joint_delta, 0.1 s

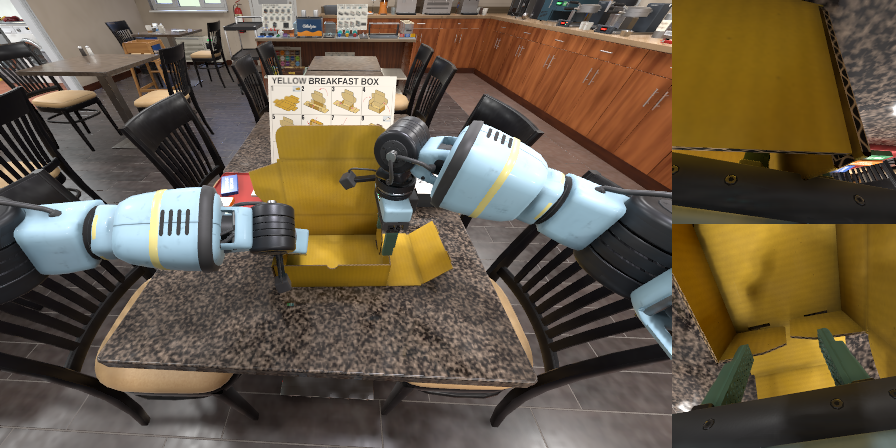R joints 116 22 -80 81 -98 97 -33, 581 -106 841, 0 -1 -100, 100 1 0, 68. L joints 119 28 -102 103 49 -79 82, 598 124 786, 55 13 -82, -1 99 15, 21. Torso joints 318. Base. Head 0 44. Camera 220 -1 1223, 72 0 -69, 0 -100 0

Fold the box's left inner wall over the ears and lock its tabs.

R495499495497493492496501 L479509493497468534512499 T499 B500500500
